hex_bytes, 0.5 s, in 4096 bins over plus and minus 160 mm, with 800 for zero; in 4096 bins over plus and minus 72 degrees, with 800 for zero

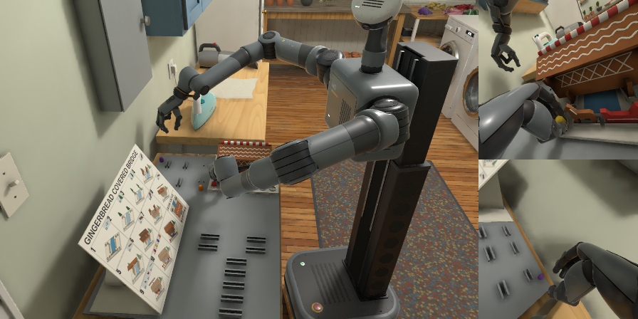R -286 701 1260, 0 100 0, -93 0 -37, 24, tips 17 27 124, 25 67 124, 6 67 125, -13 40 66. L -68 818 1046, 5 98 21, 43 17 -89, 11, tips 17 -33 123, 25 -61 124, 6 -60 124, -13 -42 58. Base. Camera 1638, 0 56 83, 100 1 0

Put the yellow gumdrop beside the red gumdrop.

80A8017FF800800800C14800800800800800800800800800800800800804806835809802803FFF800800800800800800800800800800800800800800800
